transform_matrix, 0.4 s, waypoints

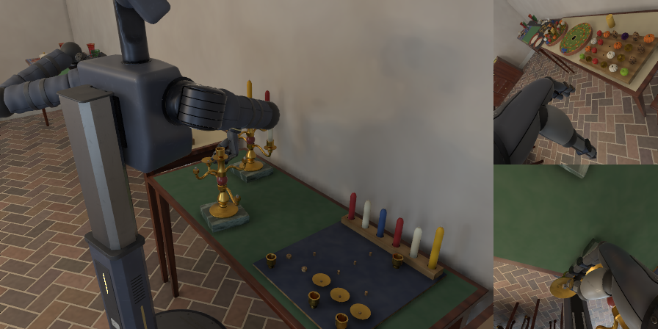R 431 124 184, -78 38 -49, 37 -35 -86, 0, tips 16 40 124, 24 50 125, 7 52 125, -10 43 56, -22 42 51. L 200 579 423, 0 0 -100, -62 -78 0, 96, tips 15 12 123, 21 -106 124, 4 -106 125, -13 -107 122, -28 -104 102. Camera -570 -929 889, 67 59 -45, 65 -76 -3
right matrix: 0.497 0.374 -0.783 0.431 0.858 -0.348 0.378 0.124 -0.132 -0.860 -0.494 0.184; gripper: 0.000; thumb: 0.016 0.040 0.124; index: 0.024 0.050 0.125; middle: 0.007 0.052 0.125; ring: -0.010 0.043 0.056; little: -0.022 0.042 0.051
left matrix: 0.782 -0.623 0.002 0.200 -0.623 -0.782 -0.001 0.579 0.002 -0.001 -1.000 0.423; gripper: 0.096; thumb: 0.015 0.012 0.123; index: 0.021 -0.106 0.124; middle: 0.004 -0.106 0.125; ring: -0.013 -0.107 0.122; little: -0.028 -0.104 0.102

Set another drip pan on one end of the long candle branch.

right matrix: 0.497 0.373 -0.783 0.432 0.858 -0.348 0.379 0.123 -0.132 -0.860 -0.493 0.183; thumb: 0.016 0.036 0.125; index: 0.025 0.055 0.127; middle: 0.007 0.055 0.126
